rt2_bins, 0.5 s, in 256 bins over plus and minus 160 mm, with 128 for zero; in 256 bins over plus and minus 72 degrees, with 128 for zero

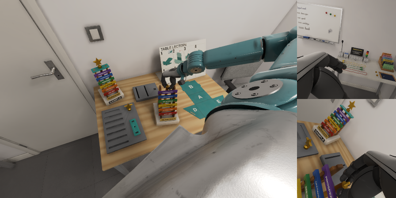R 365 -439 1022, -1 0 -100, 100 5 -1, 15, tips 14 32 124, 21 60 125, 4 63 125. L 381 484 1344, 75 14 -64, 15 -99 -4, 96, tips 15 12 123, 21 -106 124, 4 -106 125. Base. Head -42 51. Camera 90 -51 1479, 47 -42 -77, -67 -75 0

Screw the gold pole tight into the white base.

0 128 127 128 128 128 175 209 129 127 129 128 129 129 128 128 128 128 128 128 128 128 128 0 128 128 128 128 128 128 128 128 128 128 128 128 128 128
